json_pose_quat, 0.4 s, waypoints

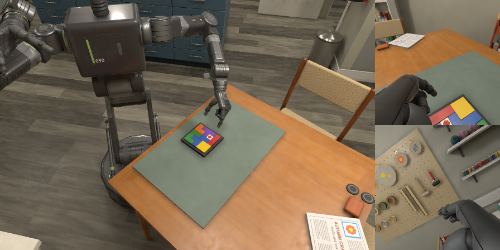R 441 -133 1396, 71 64 -27, 70 -69 18, 96, tips 15 -12 123, 21 106 124, 4 106 125, -13 107 122, -28 104 102. L 256 416 876, 23 -47 -85, -90 -44 0, 54, tips 15 0 124, 15 -94 125, 6 -43 74, -10 -40 66, -21 -39 59. Base. Camera 1045 157 1751, -66 12 -74, 18 98 0
{"right": {"position": [0.441, -0.133, 1.396], "rotation": [0.161, -0.714, -0.356, -0.580], "gripper": 0.096, "thumb": [0.015, -0.012, 0.123], "index": [0.021, 0.106, 0.124], "middle": [0.004, 0.106, 0.125], "ring": [-0.013, 0.107, 0.122], "little": [-0.028, 0.104, 0.102]}, "left": {"position": [0.256, 0.416, 0.876], "rotation": [0.145, 0.816, -0.510, 0.230], "gripper": 0.054, "thumb": [0.015, 0.000, 0.124], "index": [0.015, -0.094, 0.125], "middle": [0.006, -0.043, 0.074], "ring": [-0.010, -0.040, 0.066], "little": [-0.021, -0.039, 0.059]}, "base": [0.000, 0.000, 0.000]}

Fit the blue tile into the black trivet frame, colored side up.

{"right": {"rotation": [0.160, -0.716, -0.355, -0.580]}, "left": {"position": [0.244, 0.459, 0.901], "rotation": [0.171, 0.785, -0.543, 0.246], "gripper": 0.053, "little": [-0.022, -0.039, 0.059]}}
